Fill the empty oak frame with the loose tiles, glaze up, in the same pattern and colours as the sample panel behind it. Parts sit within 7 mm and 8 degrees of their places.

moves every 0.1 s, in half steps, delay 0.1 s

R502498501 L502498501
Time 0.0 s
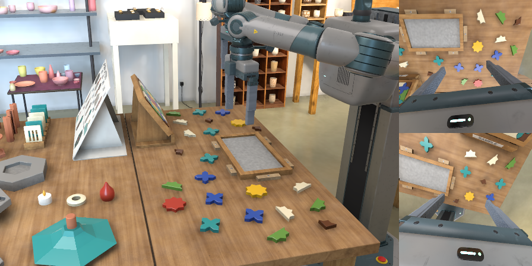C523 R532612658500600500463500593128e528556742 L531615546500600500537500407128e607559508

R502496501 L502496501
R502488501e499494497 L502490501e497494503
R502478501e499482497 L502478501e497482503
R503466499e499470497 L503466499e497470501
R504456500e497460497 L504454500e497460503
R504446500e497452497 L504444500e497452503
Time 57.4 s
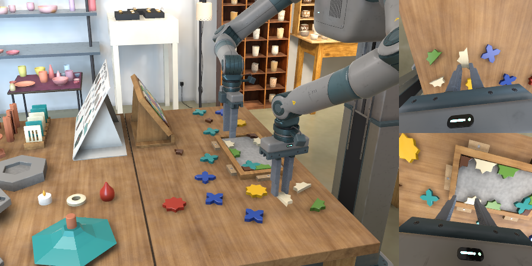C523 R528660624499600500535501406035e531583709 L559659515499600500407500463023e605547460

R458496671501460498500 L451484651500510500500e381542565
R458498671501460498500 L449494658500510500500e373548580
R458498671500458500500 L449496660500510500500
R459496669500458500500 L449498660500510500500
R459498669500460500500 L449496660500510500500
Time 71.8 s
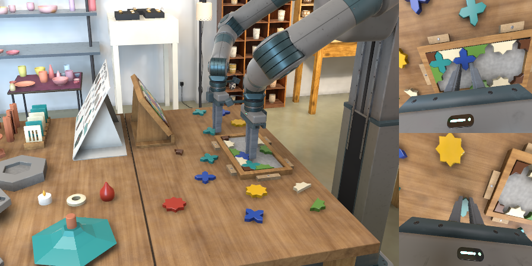C523 R519669649500600500533500406019e537576728 L547666585500600500476500597027e551559511

R527422453500502500500 L441452420500502500534e503430441
R545436417500504500500e468512442 L415470386500504500500e515428429
R560458384500506500500e467534406 L397484365e522432427
R572478362501508498500e472552379 L392492355500504500500
R579490353500510500500e481562362 L388496352500504500500
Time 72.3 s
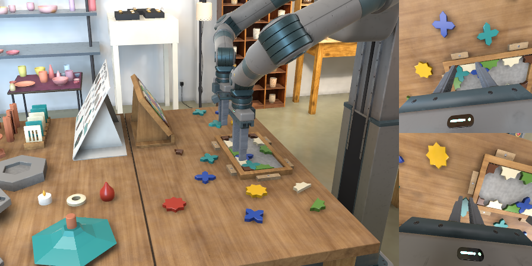C523 R527658633500600500530500405019e532579717 L531660565501600500478500598061e554547498

R581496352500510500500 L388496352499504502500
R579500360500508500500 L388496354499504502500
R565506381500506500500 L386496354499504502500
R551510408500506500500 L388496354499504502500
R531514444 L390498355499506502500
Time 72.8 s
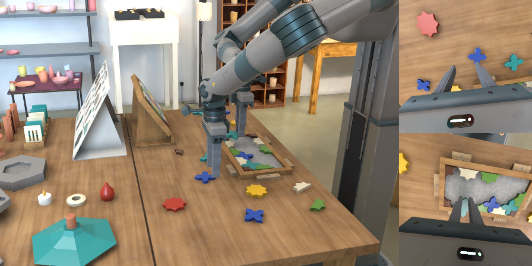C523 R541659607500600500525500403019e532590691 L508660535501600500481500598061e558542490

R517514474 L393500360e497516510
R508514492 L410506381499504502500
R502510499 L429510409
R501508502 L459514445
R501506502 L480514474
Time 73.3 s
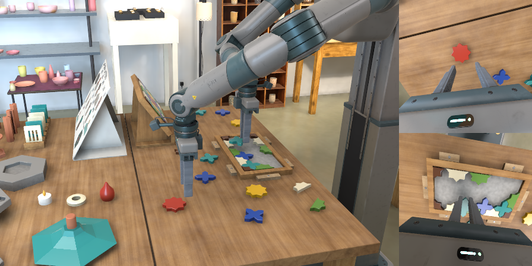C523 R543662603500600500524500403019e533592687 L491662513500600501483500598061e558546492

L494512492
L500510500
L502508501
L503506503
hold
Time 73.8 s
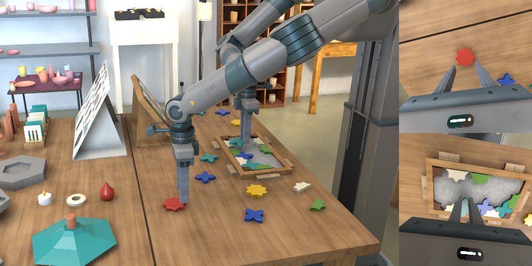C523 R543663604500600500524500403019e534593688 L490664512500600500483500599061e558548493

hold
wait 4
R499498502 L501496504
hold
hold
R501498502
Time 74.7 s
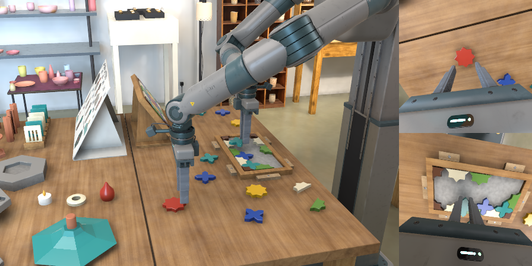C523 R543663604500600500524500403019e533593688 L490665512500600500483500599061e558548494

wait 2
R501504502499498502500 L501508502500502500500
R502510501 L501518502
R502518501 L501528502
R502520501500498500500 L502530501
R502522501 L502526501
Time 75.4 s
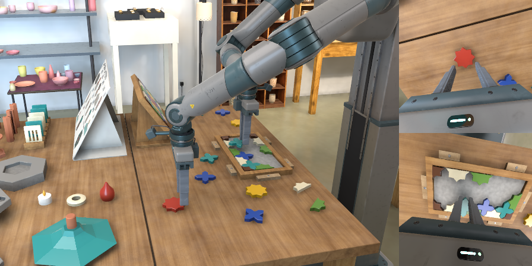C523 R543664604500600500524500403019e534593688 L490668512500600500484500599061e557551496

R501522502 L502520501500500500500
R503518503 L501512502
R501514502
R502508501 L503504503
hold
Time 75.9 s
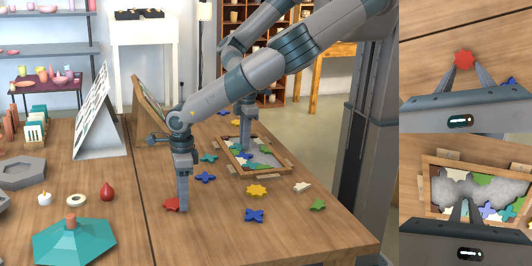C523 R543668604500600500525500403019e535594688 L490672512500600500484500599061e557554497

hold
L502498501
R501498502 L502496501
hold
R501498502500500500510 L502496501500500500460
R501498502500500500508 L502496501500500500460
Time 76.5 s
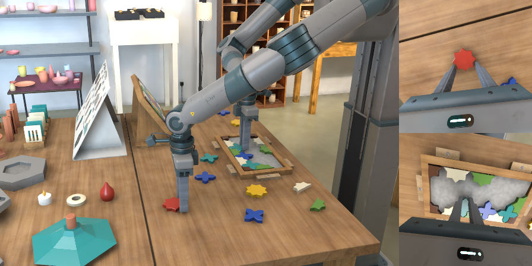C523 R543669604500600500525500403029e535594688 L490672512500600500484500599052e557554497

L502498501500500500460
L501498502500500500490
R501496502 L503494503500500500490
R501476502 L503476503500500500490e495482497
R501456513 L505452505
R497446549498502499500 L515428521
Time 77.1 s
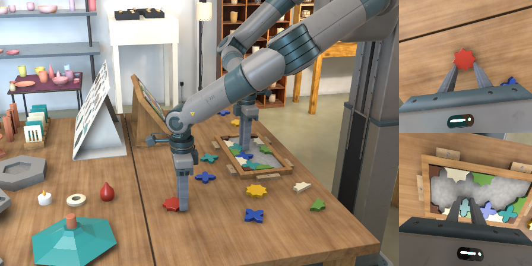C523 R543667604500600500525500403027e535594688 L490671512500600500484500599049e557551496

R494454592500506500504 L532418542
R491470634500508500500e502460633 L560434576500498500500
R488484660500510500500e514452655 L582454605
R486494674500510500500e527442669 L597478625
R485498678500512500500e539434670 L603488633501496498500
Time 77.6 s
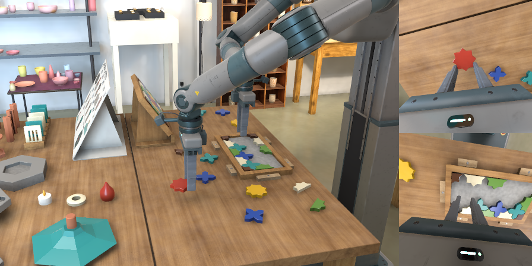C523 R541660625500600500521500402031e536586713 L499659524500600500483500599049e559541489

R486498676500510500500 L606496636501496498500
R486498676500510500500 L606496636
R486498676500510500500 L608498637500496500500e477512533
R486498676500512500500 L608498637e472518542
R486498676502512501500 L606498636502496501500
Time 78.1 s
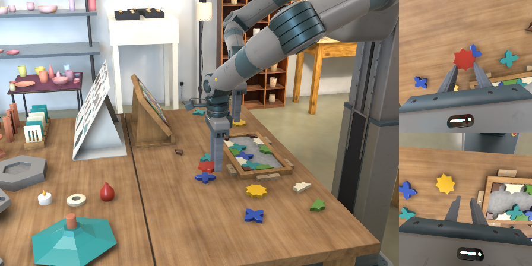C523 R538660660500600499514499401031e548570745 L519658551500600499481501598049e556541494

R486498676502512501500 L606498636502496499500
R486498674502510501500 L606498636502496499500
R487500666500510500500 L606496636501496498500
R489504642500508500500 L605498634500496500500
R491510609500506500500 L601500626
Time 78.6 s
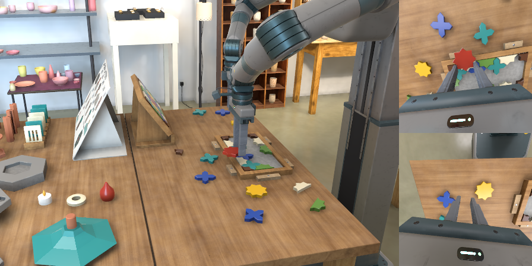C523 R535661694500600499506499400031e562550765 L540658578500600500478500598049e550550507

R495514567 L586506606
R498514532 L566512580502498501500
R501512511e493500496 L541514548
R502510501 L523516523
R502508499 L509512506
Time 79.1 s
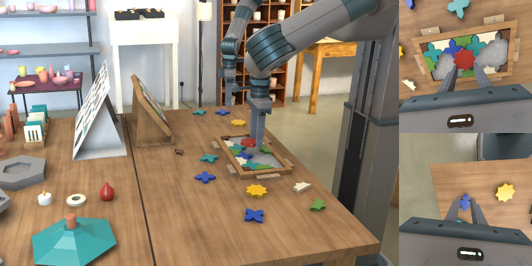C523 R534664706500600499504499400031e564546768 L554660596500600500477500597049e547559519

R502506499 L504510501
L502508501
L502506501
L502504499
hold
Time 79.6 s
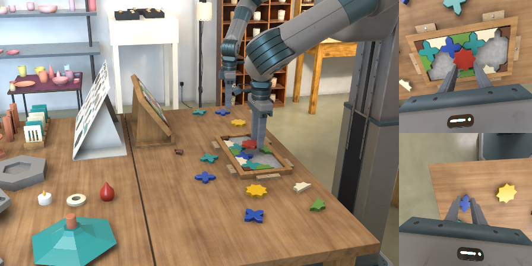C523 R534665706500600500504500400031e564547767 L554662597500600500477500597049e548561519

hold
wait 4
R503498497
L503498497
hold
hold
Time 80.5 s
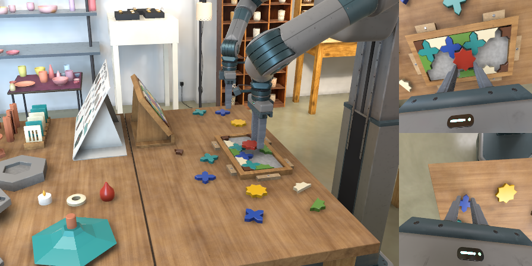C523 R534665705500600500504500400031e564547767 L554662597500600500477500597049e548561519

hold
hold
R503506497502502501500 L501504498
R503516495 L499510498
R503526495 L501518498
R503530497500502500500 L500522500
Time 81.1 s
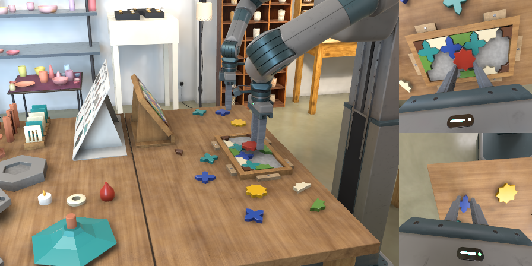C523 R534667705500600500503500400031e563549766 L554664596500600500477500597049e548561519

R502526499 L502524501
R502520499 L502522501
R502512499 L502518499
R502508499 L502514499
L501510498
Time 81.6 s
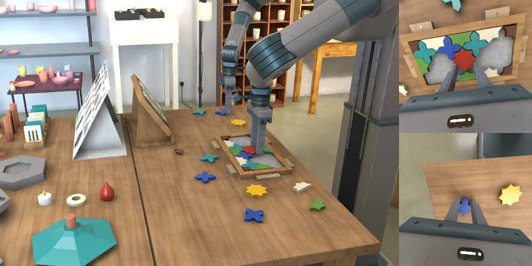C523 R534671705500600500503500400031e563551765 L554668597500600500477500597049e549564520

L502504499
hold
L502500499
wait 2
R502496499500500500469 L502500499498500499510
L502500499498500499508
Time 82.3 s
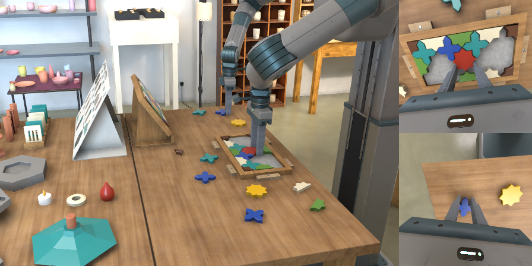C523 R534672705500600500503500400022e563552765 L554669597500600500477500597059e549565520

hold
hold
R502486499 L501486496
R502462499 L502462494
R503438482 L501446467502498501500
